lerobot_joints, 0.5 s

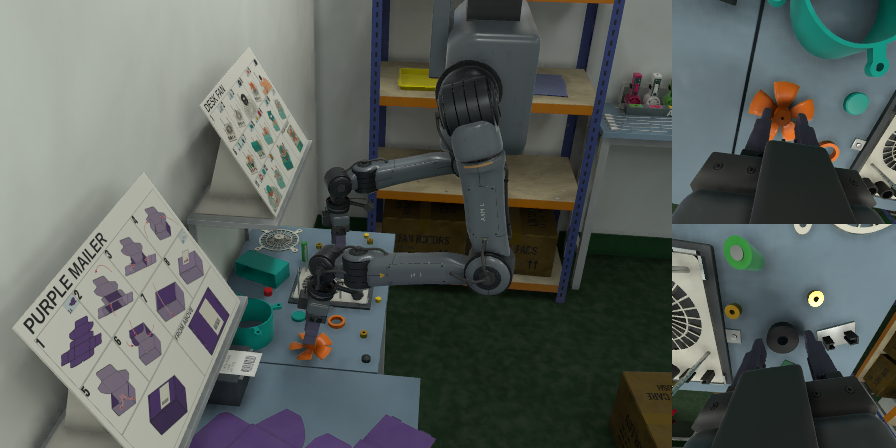R joints -11 3 -9 96 -12 -85 3, 356 -183 33, 0 0 -100, 31 -95 0, 56. L joints -18 8 -7 103 -7 -73 24, 363 234 45, 21 2 -98, 12 -99 0, 35. Torso joints 601. Base. Camera 101 1527 1134, 13 -85 -51, -99 -15 0
{"right_j1.pos": -10.6, "right_j2.pos": 2.9, "right_j3.pos": -9.4, "right_j4.pos": 95.8, "right_j5.pos": -11.6, "right_j6.pos": -84.8, "right_j7.pos": 3.1, "right_grip.pos": 60, "left_j1.pos": -17.6, "left_j2.pos": 8.0, "left_j3.pos": -7.0, "left_j4.pos": 103.3, "left_j5.pos": -7.3, "left_j6.pos": -73.0, "left_j7.pos": 23.7, "left_grip.pos": 37, "t1.pos": 600.6, "forward.pos": 0.0, "left.pos": 0.0, "turn_left.pos": 0.0}

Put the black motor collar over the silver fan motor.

{"right_j1.pos": -10.4, "right_j2.pos": 3.0, "right_j3.pos": -10.0, "right_j4.pos": 95.0, "right_j5.pos": -11.3, "right_j6.pos": -84.1, "right_j7.pos": 3.4, "right_grip.pos": 60, "left_j1.pos": -17.6, "left_j2.pos": 8.2, "left_j3.pos": -7.3, "left_j4.pos": 103.2, "left_j5.pos": -7.0, "left_j6.pos": -72.9, "left_j7.pos": 23.8, "left_grip.pos": 37, "t1.pos": 600.5, "forward.pos": -0.1, "left.pos": 0.0, "turn_left.pos": 0.0}
